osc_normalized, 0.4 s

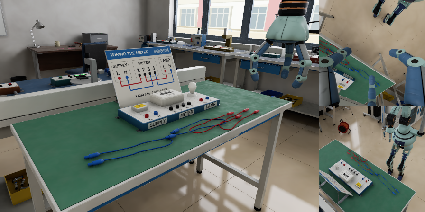R 345 -17 290, 0 0 -100, 0 100 0, 97, tips 0 -61 146, 47 27 147, -47 27 147. Base. Camera 199 629 423, 61 -71 -35, -76 -65 2

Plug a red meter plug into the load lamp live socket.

[0.000, 0.000, 0.000, 0.000, 0.000, 0.000, 0.10, 0.000, 0.071, 0.000, -0.081, -0.048, -0.069, 0.081, -0.048, -0.069, 0.213, -0.139, 0.000]
